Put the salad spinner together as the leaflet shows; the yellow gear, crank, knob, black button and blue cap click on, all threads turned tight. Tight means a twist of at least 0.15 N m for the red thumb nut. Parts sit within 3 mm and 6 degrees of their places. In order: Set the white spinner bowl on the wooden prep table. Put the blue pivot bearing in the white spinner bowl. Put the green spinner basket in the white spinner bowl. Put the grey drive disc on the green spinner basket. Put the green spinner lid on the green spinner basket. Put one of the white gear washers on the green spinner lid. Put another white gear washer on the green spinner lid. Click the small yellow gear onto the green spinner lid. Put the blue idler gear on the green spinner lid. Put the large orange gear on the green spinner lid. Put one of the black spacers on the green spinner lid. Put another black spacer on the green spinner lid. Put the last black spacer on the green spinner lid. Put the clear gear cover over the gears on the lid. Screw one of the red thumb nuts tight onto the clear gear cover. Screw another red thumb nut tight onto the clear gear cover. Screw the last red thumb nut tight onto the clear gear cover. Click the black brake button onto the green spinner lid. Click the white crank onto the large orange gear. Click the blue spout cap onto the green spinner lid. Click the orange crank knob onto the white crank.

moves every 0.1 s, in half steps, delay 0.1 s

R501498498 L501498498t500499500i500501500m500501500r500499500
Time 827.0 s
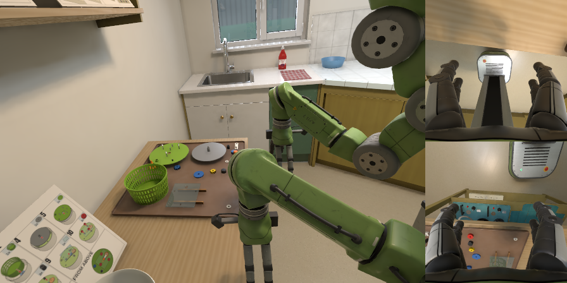C529 R549622426500600500496500400126t518426647i518574647m482574647r482426647e596584370 L511622335500600500504500600126t518574647i518426647m482426647r482574647e571575290

L495492494500498500500t500494500i500506500m500506500r500494500
L484482488500496500500t500488500i500512500m500512500r500488500
L468478477500488500500t500489500i500511500m500511500r500489500
L452478468500478500500t500491500i500511500m500511500r500489500
L434480455500468500500t500494500i500511500m500511500r500489500
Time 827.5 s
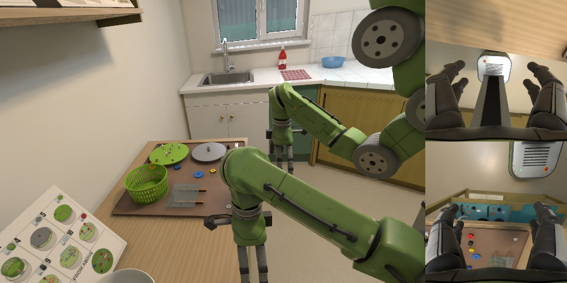C529 R549622426500600500496500400126t518426647i518574647m482574647r482426647e596584370 L506619332500600500498500600107t518562647i518438647m482438647r482562647e569573290

L418482446500460500500t500495500i500511500m500511500r500489500
L410486440500454503500t500495500i500511500m500511500r500489500
L408488439500454503500t500493500i500511500m500511500r500489500
L408490439499454502500t500492500i500511500m500511500r500489500
L408492439499454502500t500492500i500511500m500511500r500488500
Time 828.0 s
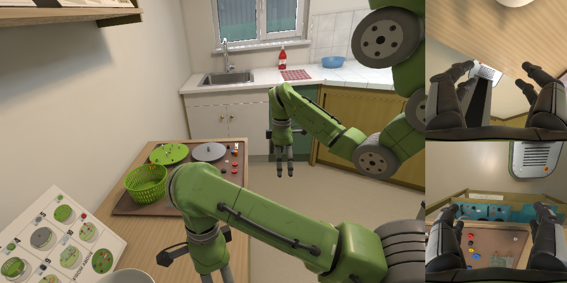C529 R549622426500600500496500400126t518426647i518574647m482574647r482426647e596584370 L484615318501600501462500592081t518552647i518455647m482455647r482545647e556571291

L408496439499454502500t500491500i500512500m500512500r500488500
L407500438499454502500t500491500i500512500m500512500r500488500
L413502442500456503500t500492500i500511500m500511500r500494500
L423504449500460503500t500489500i500506500m500506500r500494500
L436508456499470504500t500488500i500504500m500504500r500496500
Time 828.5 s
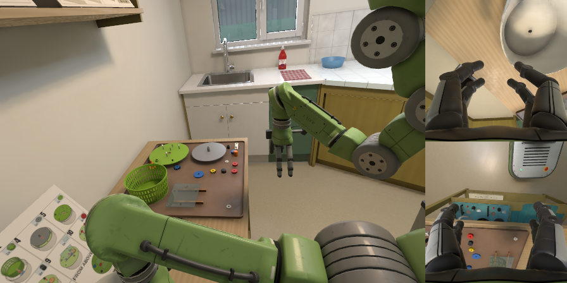C529 R549622426500600500496500400126t518426647i518574647m482574647r482426647e596584370 L460615302501600501428500570050t518538647i518472647m482472647r482530647e536566289

L447512464498482503500t500498499i500504499m500504499r500496499
L465514477t500492498i500514496m500514496r500485496
L481514489500498503500t500496500i500499500m500499500r500499500
R503500500 L494510495t500494499i500505499m500505499r500494499
Lt500499501i500493502m500493502r500506502
